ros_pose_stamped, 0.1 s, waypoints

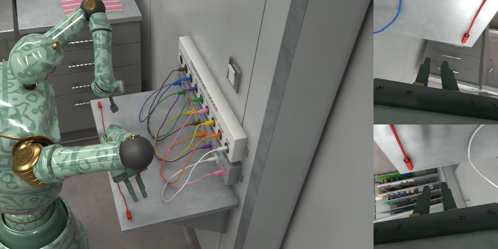R 392 -269 82, 23 -69 -69, 97 24 8, 22. L 398 251 117, 22 68 -69, -97 23 -9, 22. Base. Camera 220 -1159 1269, 24 68 -69, 96 -29 5
right_pose: {position: {x: 0.3924, y: -0.2687, z: 0.0824}, orientation: {x: 0.578, y: 0.714, z: -0.213, w: 0.333}}
right_gripper: {position: 0.0225}
left_pose: {position: {x: 0.3975, y: 0.2514, z: 0.1174}, orientation: {x: -0.585, y: 0.711, z: 0.209, w: 0.330}}
left_gripper: {position: 0.0225}
base: {forward: 0.0000, left: 0.0000, turn_left: 0.000}

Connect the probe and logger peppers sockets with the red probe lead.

right_pose: {position: {x: 0.3717, y: -0.2691, z: 0.0608}, orientation: {x: 0.614, y: 0.683, z: -0.250, w: 0.307}}
left_pose: {position: {x: 0.3696, y: 0.2785, z: 0.0791}, orientation: {x: -0.624, y: 0.677, z: 0.246, w: 0.302}}
left_gripper: {position: 0.0235}
base: {forward: 0.0005, left: 0.0000, turn_left: 0.001}
